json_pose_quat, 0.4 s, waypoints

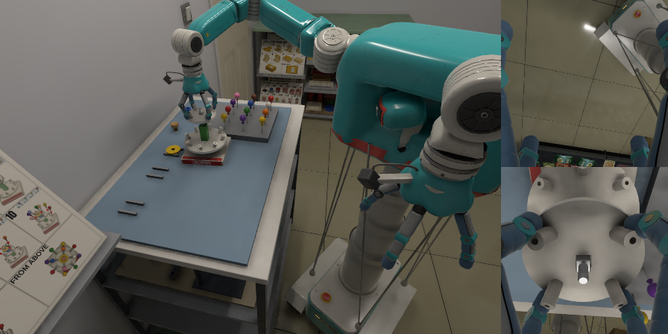R 329 -559 1032, -1 1 -100, -99 12 1, 84, tips 0 -50 123, 47 0 123, 0 48 123, -48 0 123. L 429 129 1125, 0 0 -100, 0 -100 0, 126, tips 0 73 123, 73 0 123, 0 -73 123, -73 0 123. Base. Camera 771 155 1473, -52 -57 -64, -72 70 -4
{"right": {"position": [0.329, -0.559, 1.032], "rotation": [0.003, 0.662, -0.750, -0.007], "gripper": 0.084, "thumb": [0.000, -0.050, 0.123], "index": [0.047, 0.000, 0.123], "middle": [0.000, 0.048, 0.123], "ring": [-0.048, 0.000, 0.123]}, "left": {"position": [0.429, 0.129, 1.125], "rotation": [0.000, 1.000, 0.000, 0.000], "gripper": 0.126, "thumb": [0.000, 0.073, 0.123], "index": [0.073, 0.000, 0.123], "middle": [0.000, -0.073, 0.123], "ring": [-0.073, 0.000, 0.123]}, "base": [0.000, 0.000, 0.000]}

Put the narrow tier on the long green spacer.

{"right": {"position": [0.328, -0.559, 1.002], "gripper": 0.069, "thumb": [0.000, -0.029, 0.121], "index": [0.010, -0.003, 0.113], "middle": [0.000, 0.011, 0.114], "ring": [-0.010, -0.003, 0.113]}}
